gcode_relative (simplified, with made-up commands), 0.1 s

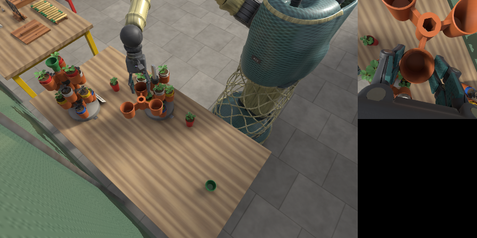R 813 -192 366, 19 30 -94, 85 -52 1, 58. Base. Camera 1063 400 1129, -32 -39 -86, -78 63 0

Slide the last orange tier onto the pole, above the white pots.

G91 G1 X-7.6 Y-16.8 Z13.8 A0.1 B0.1 C1.4 S48.2
